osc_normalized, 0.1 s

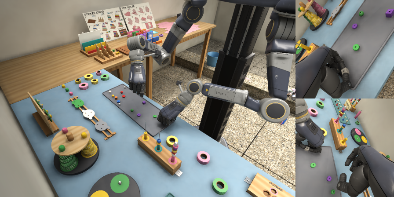R 473 -163 943, 2 2 -100, 62 78 3, 10, tips 18 29 106, 18 65 108, 7 43 74, -10 40 66, -21 39 59. L 417 -32 805, -1 1 -100, -91 42 2, 3, tips 18 -33 105, 19 -59 108, 7 -43 71, -10 -40 63, -21 -39 57. Base. Camera 907 356 1444, -53 -58 -62, -74 67 0

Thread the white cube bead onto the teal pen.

[0.000, 0.000, 0.000, 0.000, 0.000, 0.000, 0.77, 0.000, 0.000, 0.000, 0.000, 0.000, 0.000, 0.000, 0.000, 0.000, 0.000, 0.000, 0.000, 0.000, 0.000, 0.000, 0.004, 0.003, 0.033, 0.000, 0.000, 0.014, 1.00, 0.000, 0.000, 0.000, 0.000, 0.000, 0.000, 0.000, 0.000, 0.000, 0.000, 0.000, 0.000, 0.000, 0.000, 0.000, 0.000, 0.000, 0.000]
